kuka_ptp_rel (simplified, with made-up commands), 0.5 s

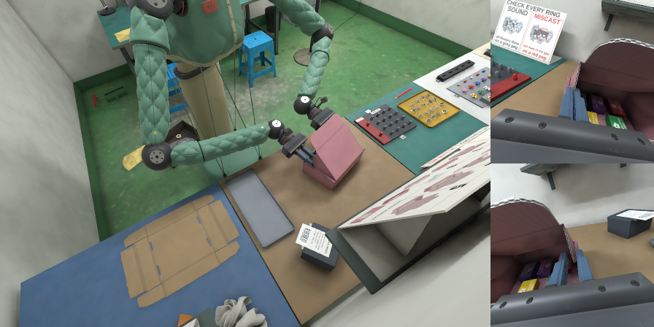R joints 33 39 -73 110 -39 -69 94, 751 -129 103, 98 -5 -17, -6 -100 -1, 18. L joints 37 36 -77 108 -38 -67 93, 759 74 105, 98 -4 -18, -4 -100 1, 2. Torso joints 838. Base. Camera 990 -685 905, -45 37 -81, 73 68 -9

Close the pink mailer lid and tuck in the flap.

R: PTP_REL {A1 1.09, A2 3.67, A3 -1.87, A4 8.20, A5 7.35, A6 -3.32, A7 -10.17}
R: GRIP(57.7)
L: GRIP(0.0)
